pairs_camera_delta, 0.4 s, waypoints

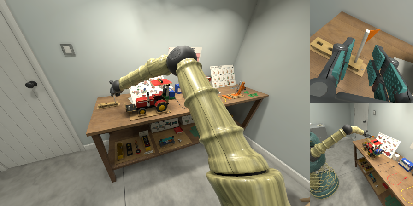R -364 -88 931, -47 14 87, 83 -25 49, 35. Base. Head -19 30. Camera 548, 0 -86 -51

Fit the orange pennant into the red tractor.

position x=-1 y=+5 z=+8 rotation rx=+0.1 ry=-0.6 rz=-0.8 grip=-7 | base forward=+0 left=+0 turn_left=+0.0 | head pan=+0.1 tilt=+0.0
